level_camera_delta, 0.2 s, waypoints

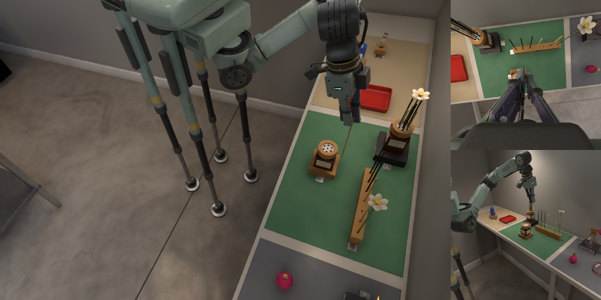R 223 584 491, 23 96 -15, -52 -1 -86, 2. Base. Camera 868, -10 81 58, 99 12 0

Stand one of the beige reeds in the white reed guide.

R488501535502500500498 B500500500
